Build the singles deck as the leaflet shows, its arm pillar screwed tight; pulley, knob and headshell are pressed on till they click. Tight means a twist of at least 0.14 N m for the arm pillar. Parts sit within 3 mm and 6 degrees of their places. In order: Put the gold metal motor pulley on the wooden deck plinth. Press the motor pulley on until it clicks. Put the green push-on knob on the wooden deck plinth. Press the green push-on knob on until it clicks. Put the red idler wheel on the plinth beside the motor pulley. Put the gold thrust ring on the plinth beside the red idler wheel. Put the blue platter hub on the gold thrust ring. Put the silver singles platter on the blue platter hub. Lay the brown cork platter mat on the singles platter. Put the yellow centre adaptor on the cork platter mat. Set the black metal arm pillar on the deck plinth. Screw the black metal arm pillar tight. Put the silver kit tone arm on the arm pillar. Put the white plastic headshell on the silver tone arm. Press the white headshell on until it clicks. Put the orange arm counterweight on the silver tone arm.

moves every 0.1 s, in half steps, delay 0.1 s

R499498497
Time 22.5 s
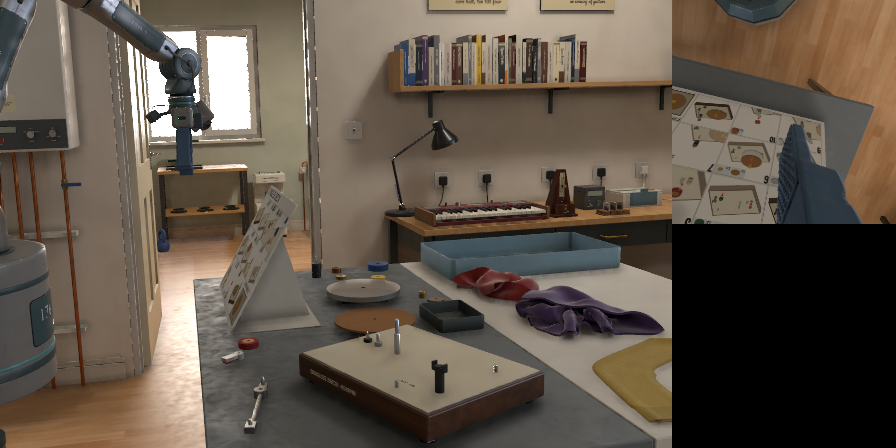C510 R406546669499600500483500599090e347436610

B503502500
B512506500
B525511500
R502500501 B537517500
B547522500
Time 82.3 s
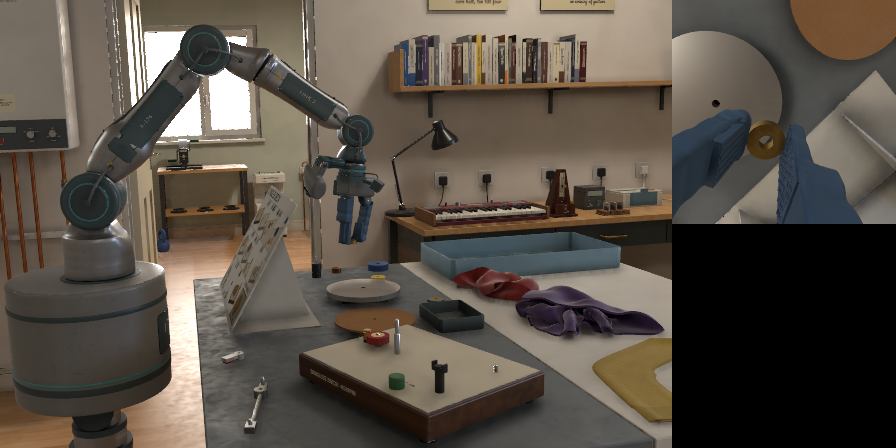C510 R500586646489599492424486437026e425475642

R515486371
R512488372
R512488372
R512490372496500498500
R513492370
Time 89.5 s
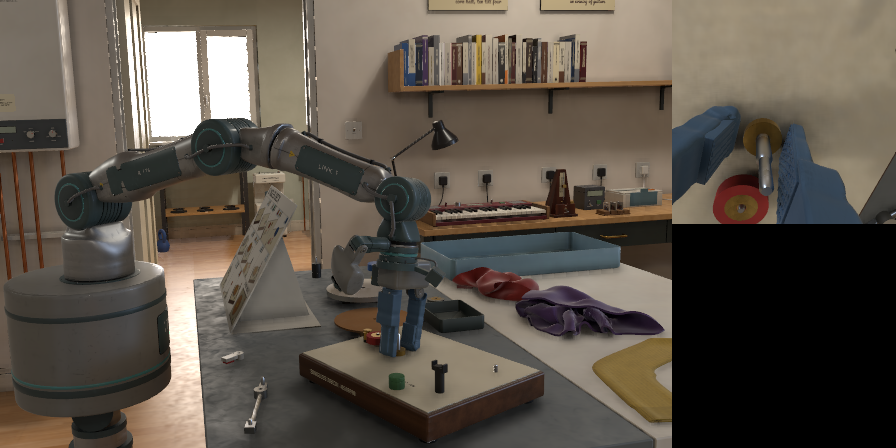C510 R517611530489599491424486437034e445524584

R496500503
R495496502
R496482503
R500470504
R500472504
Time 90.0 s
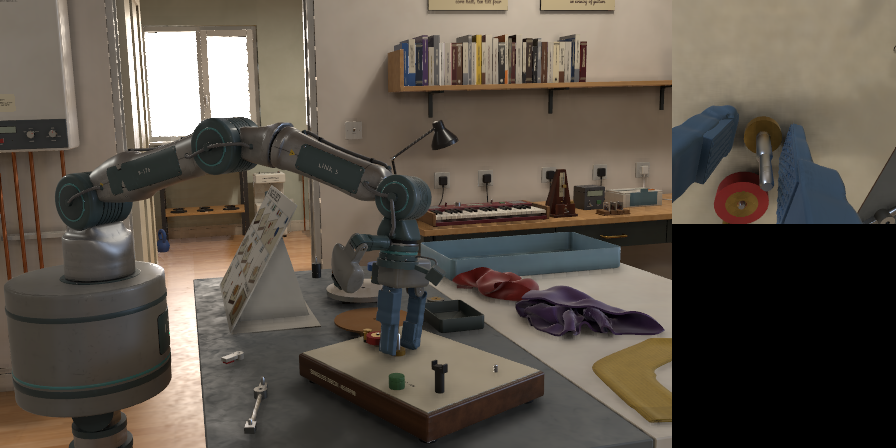C510 R517609530489599491424485437035e444524584

hold
hold
hold
R488480510
R479464521501498498500
R471448541
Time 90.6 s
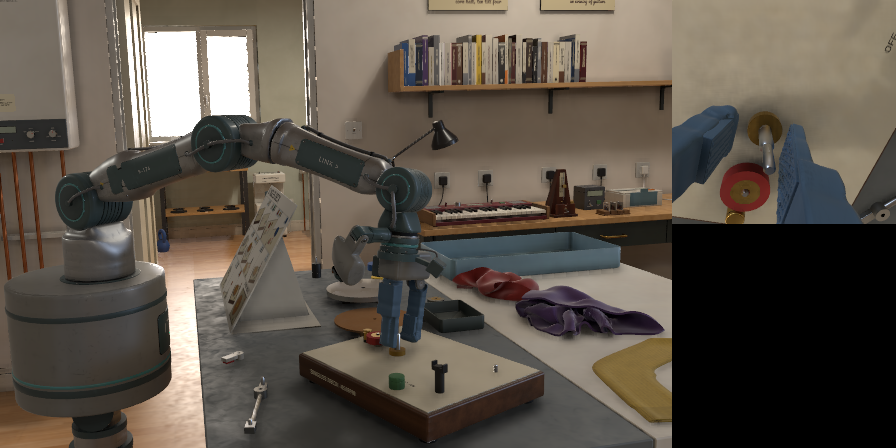C510 R516607531488599491424485437035e444521585

R464448563501498498500
R466446590502498496500
R469450612504498497538
R475456622
R483464628503500499500
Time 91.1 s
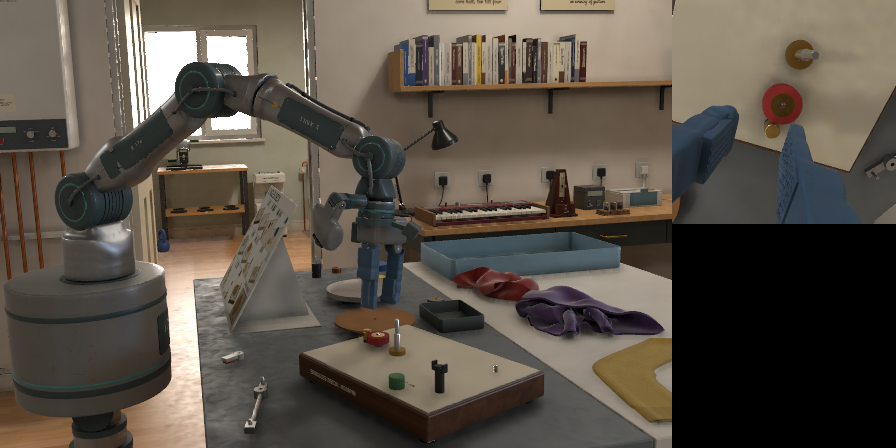C510 R509594549492599491425488435035e435495596

R488472631504502497500
R494476633
R498482633504502500500
R501484632504502500500
R504488631505504498500
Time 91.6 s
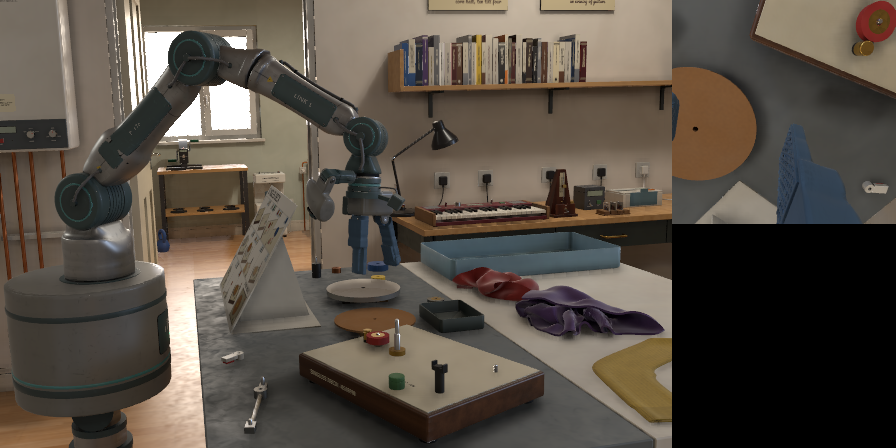C510 R506587583493599493424490436073e429481613

R505492634
R506496635504502497500
R509498634
R508500631504502497500
R510502632
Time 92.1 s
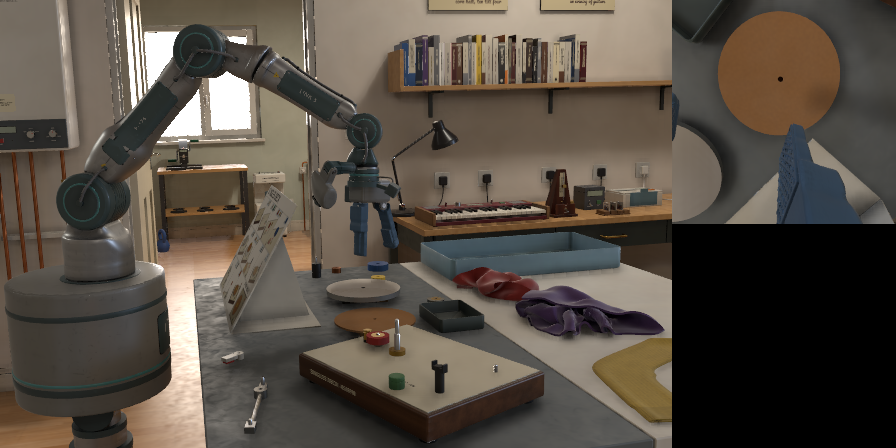C510 R508586617495600494422493437073e428477628

R510504632504502497500
R509508634
R510510632504502497500
R510512632
R509514630504502497500
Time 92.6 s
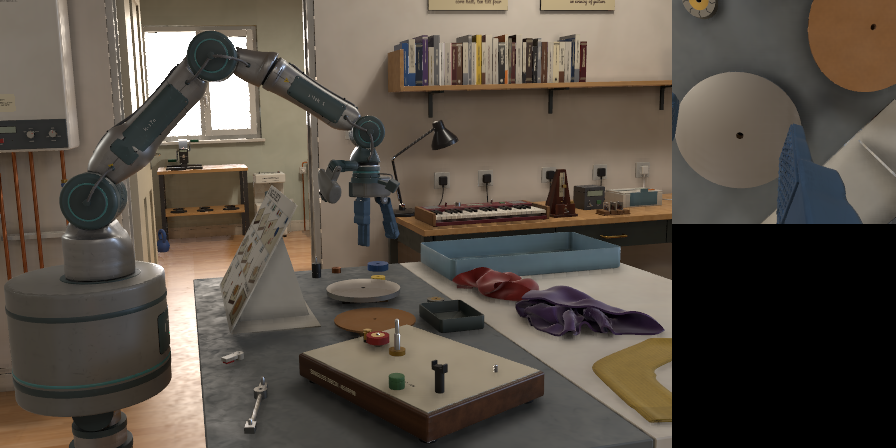C510 R512588651496600496421495439073e430479643

R509516630
R509518630504500497500
R507522629
R506524626504500497500
R506526626
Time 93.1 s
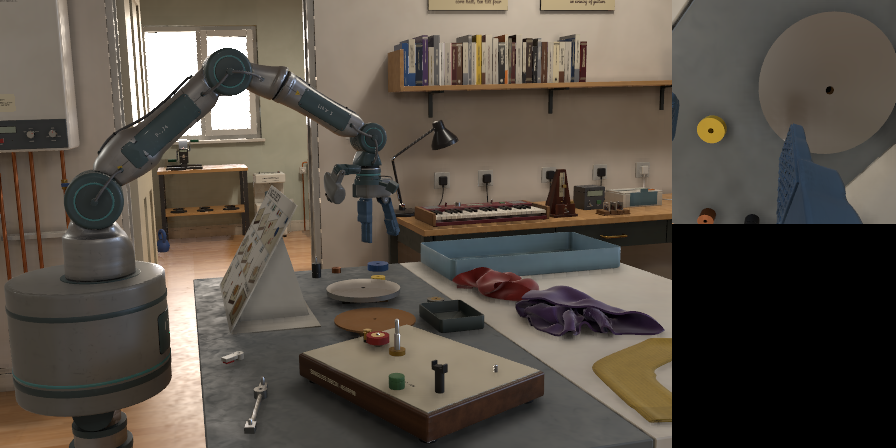C510 R515593685498600497421496439073e434487660

R504530627505498498500
R502534626
R499538618504498497500
R497542608504496497500
R495542591504496497500
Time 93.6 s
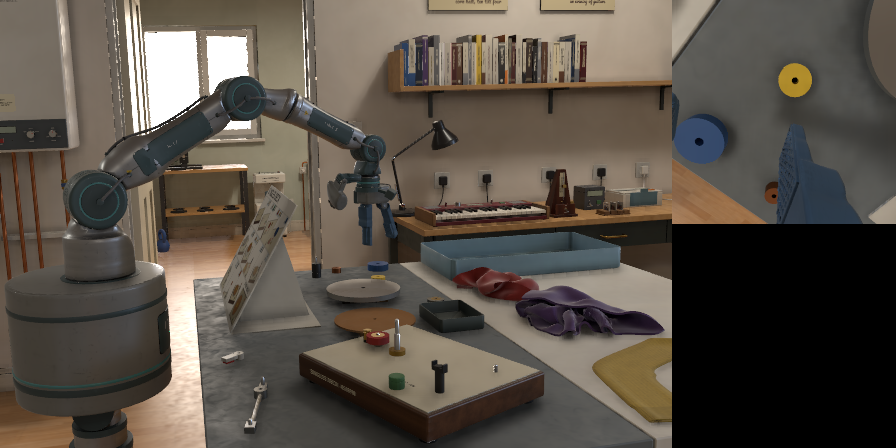C510 R516602718499600498421498438073e439502677

R495542573504496497500
R496538549
R496534527
R497520510
hold
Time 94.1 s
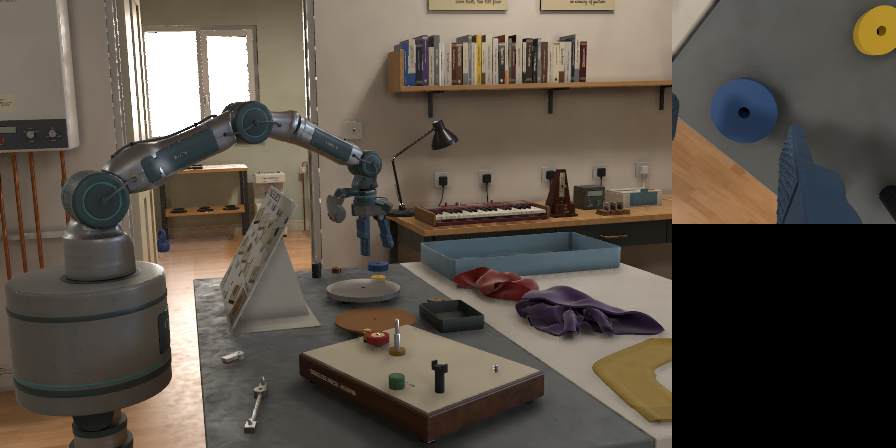C510 R515613735500600499423500437073e440515687

hold
hold
hold
hold
R500496496
R501496494
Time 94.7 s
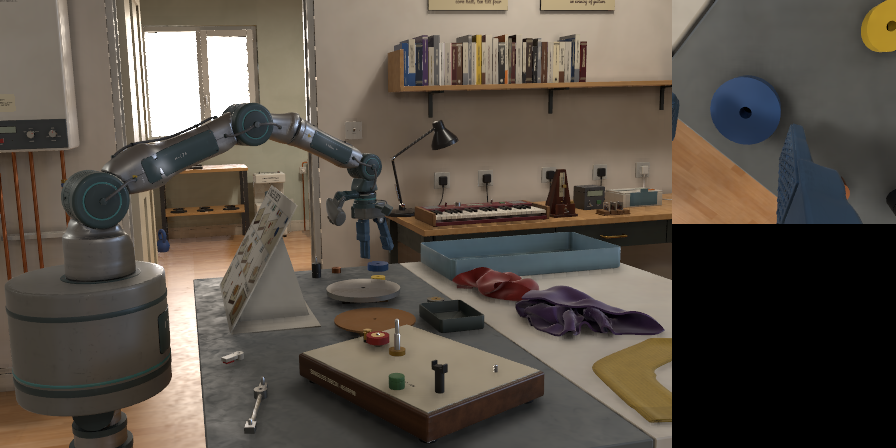C510 R515614736500600500423500436073e440516687

hold
R497498496
hold
hold
R501502498500498500500
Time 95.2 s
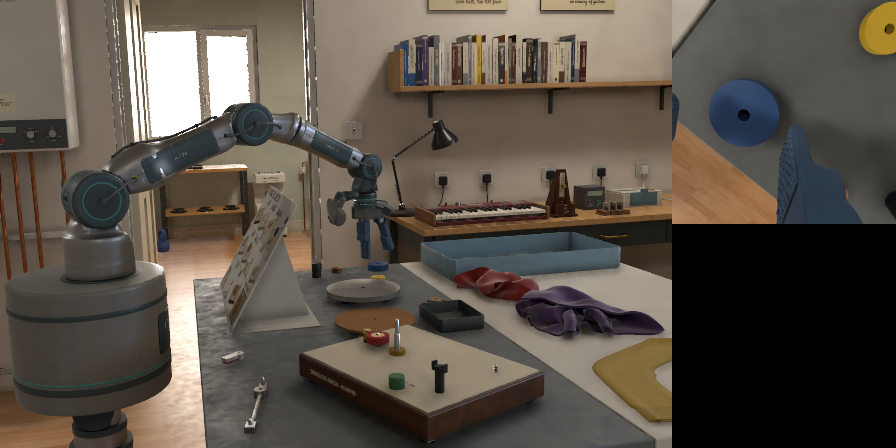C510 R515614735500600500423500437073e441516686

R504510497
R504516497
R504516497
R504518497
R501522498
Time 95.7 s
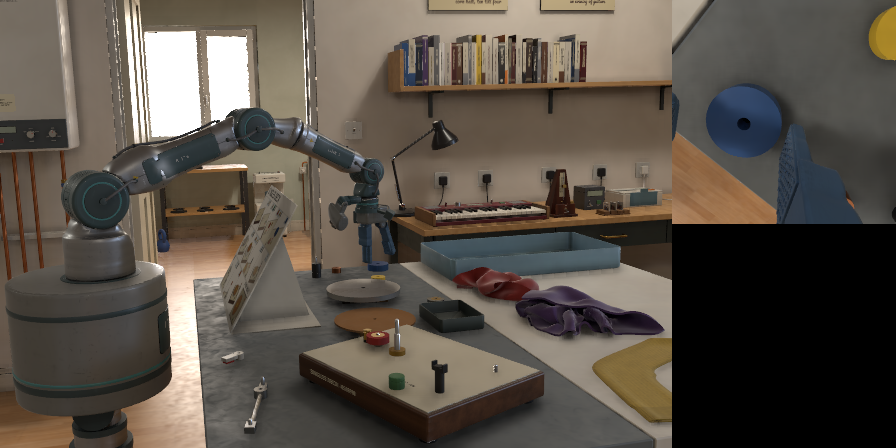C510 R517618735500600500423500436073e442519687

R498522499
R496518498
R497512496
R497508496
hold
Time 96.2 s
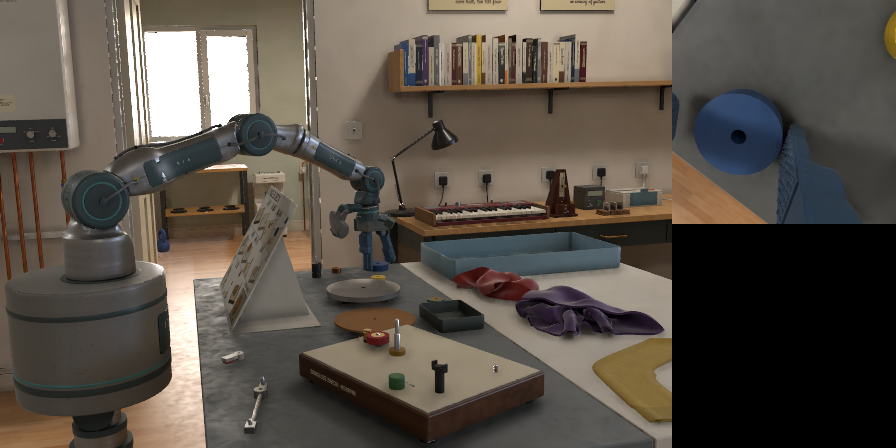C510 R517623735500600500423500436073e443522687

hold
R498498499500500500479
hold
hold
hold
hold
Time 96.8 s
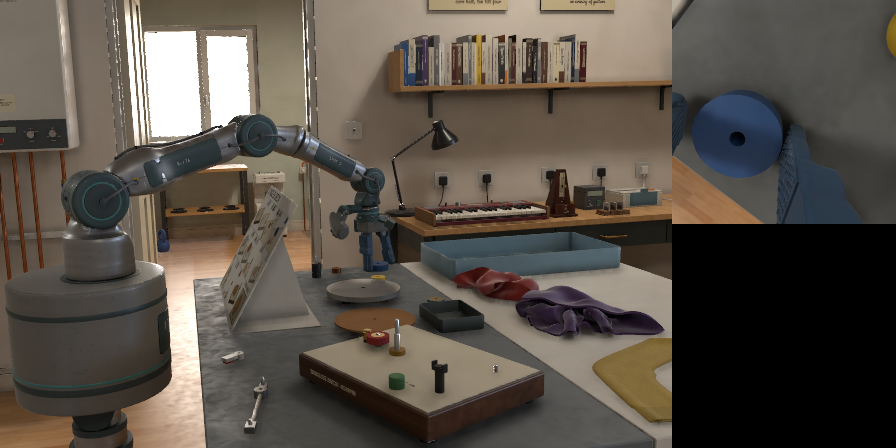C510 R517624735500600500423500436060e443523688

R497498496
R497494496
R497480496
R499462497
R499440497
